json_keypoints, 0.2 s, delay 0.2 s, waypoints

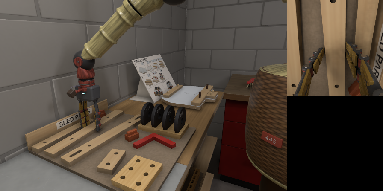R 679 -446 37, 1 0 -100, 68 -74 0, 57. Base. Camera 707 321 390, -32 -90 -29, -94 34 -3
{"arm": {"points": [678.1, -446.2, 157.4, 653.2, -417.3, 37.4, 705.0, -473.9, 37.5]}, "base": [0.0, 0.0, 0.000]}

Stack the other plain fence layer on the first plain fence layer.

{"arm": {"points": [679.5, -445.7, 157.1, 669.1, -433.9, 37.1, 689.7, -456.4, 37.0]}}
